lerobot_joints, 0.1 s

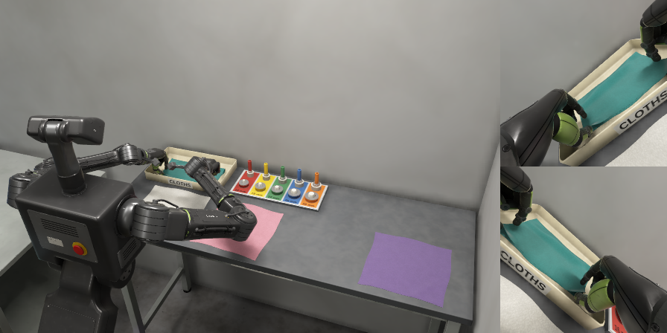R joints 54 32 -61 101 22 -68 52, 587 -103 33, 24 4 -97, 96 15 25, 7, tips 15 32 125, 15 64 125, 6 43 71, -10 40 63, -21 38 56. L joints 59 34 -68 101 22 -68 60, 589 100 34, 26 -4 -97, -96 11 -26, 6, tips 15 -32 124, 15 -64 125, 7 -43 71, -10 -40 63, -22 -40 56. Torso joints 390. Base. Camera -782 -875 1172, 75 32 -57, 37 -93 -5
{"right_j1.pos": 54.1, "right_j2.pos": 32.5, "right_j3.pos": -60.7, "right_j4.pos": 101.2, "right_j5.pos": 22.4, "right_j6.pos": -68.4, "right_j7.pos": 52.3, "right_grip.pos": 7, "right_thumb_x.pos": 15.0, "right_thumb_y.pos": 31.7, "right_thumb_z.pos": 124.5, "right_index_x.pos": 15.3, "right_index_y.pos": 63.7, "right_index_z.pos": 125.2, "right_middle_x.pos": 6.3, "right_middle_y.pos": 43.2, "right_middle_z.pos": 70.6, "right_ring_x.pos": -9.6, "right_ring_y.pos": 40.0, "right_ring_z.pos": 62.9, "right_little_x.pos": -21.4, "right_little_y.pos": 38.4, "right_little_z.pos": 56.1, "left_j1.pos": 59.3, "left_j2.pos": 33.6, "left_j3.pos": -68.2, "left_j4.pos": 101.0, "left_j5.pos": 22.3, "left_j6.pos": -67.6, "left_j7.pos": 60.1, "left_grip.pos": 7, "left_thumb_x.pos": 14.9, "left_thumb_y.pos": -32.1, "left_thumb_z.pos": 124.1, "left_index_x.pos": 15.2, "left_index_y.pos": -63.9, "left_index_z.pos": 125.1, "left_middle_x.pos": 6.7, "left_middle_y.pos": -43.2, "left_middle_z.pos": 71.4, "left_ring_x.pos": -9.7, "left_ring_y.pos": -39.9, "left_ring_z.pos": 62.8, "left_little_x.pos": -21.6, "left_little_y.pos": -39.6, "left_little_z.pos": 55.7, "t1.pos": 390.1, "forward.pos": 0.0, "left.pos": 0.0, "turn_left.pos": 0.0}

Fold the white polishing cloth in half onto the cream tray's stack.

{"right_j1.pos": 54.3, "right_j2.pos": 32.4, "right_j3.pos": -60.7, "right_j4.pos": 101.0, "right_j5.pos": 22.6, "right_j6.pos": -68.3, "right_j7.pos": 52.1, "right_grip.pos": 12, "right_thumb_x.pos": 15.0, "right_thumb_y.pos": 28.3, "right_thumb_z.pos": 124.7, "right_index_x.pos": 15.0, "right_index_y.pos": 66.0, "right_index_z.pos": 125.3, "right_middle_x.pos": 5.8, "right_middle_y.pos": 43.1, "right_middle_z.pos": 73.0, "right_ring_x.pos": -9.7, "right_ring_y.pos": 40.7, "right_ring_z.pos": 64.3, "right_little_x.pos": -20.6, "right_little_y.pos": 38.2, "right_little_z.pos": 58.4, "left_j1.pos": 59.5, "left_j2.pos": 33.5, "left_j3.pos": -68.2, "left_j4.pos": 100.7, "left_j5.pos": 22.4, "left_j6.pos": -67.5, "left_j7.pos": 59.9, "left_grip.pos": 11, "left_thumb_x.pos": 14.9, "left_thumb_y.pos": -28.0, "left_thumb_z.pos": 124.2, "left_index_x.pos": 14.9, "left_index_y.pos": -65.5, "left_index_z.pos": 125.3, "left_middle_x.pos": 5.7, "left_middle_y.pos": -43.4, "left_middle_z.pos": 74.8, "left_ring_x.pos": -9.7, "left_ring_y.pos": -40.5, "left_ring_z.pos": 65.1, "left_little_x.pos": -21.6, "left_little_y.pos": -39.7, "left_little_z.pos": 56.7, "t1.pos": 390.1, "forward.pos": -0.1, "left.pos": 0.0, "turn_left.pos": 0.0}
